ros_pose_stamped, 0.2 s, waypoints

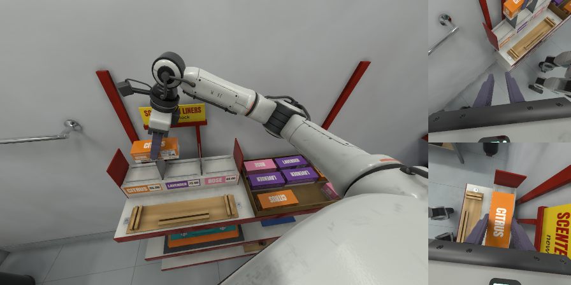R 537 -44 240, 21 32 -93, 93 -37 8, 53. L 451 300 355, 24 -35 -91, -83 -56 0, 30. Base. Head -30 41. Camera 143 -42 565, 65 -37 -66, -50 -87 0
right_pose: {position: {x: 0.5368, y: -0.0437, z: 0.2397}, orientation: {x: -0.807, y: -0.558, z: -0.179, w: 0.073}}
right_gripper: {position: 0.0529}
left_pose: {position: {x: 0.4510, y: 0.2997, z: 0.3545}, orientation: {x: 0.863, y: -0.456, z: 0.193, w: 0.100}}
left_gripper: {position: 0.0301}
base: {forward: 0.0000, left: 0.0000, turn_left: 0.000}
head: {pan: -0.520, tilt: 0.720}

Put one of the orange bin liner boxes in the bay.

right_pose: {position: {x: 0.5816, y: 0.0246, z: 0.2361}, orientation: {x: -0.809, y: -0.554, z: -0.185, w: 0.073}}
right_gripper: {position: 0.0478}
left_pose: {position: {x: 0.4509, y: 0.2997, z: 0.3546}, orientation: {x: 0.863, y: -0.457, z: 0.192, w: 0.100}}
base: {forward: 0.0002, left: 0.0000, turn_left: 0.000}
head: {pan: -0.518, tilt: 0.720}
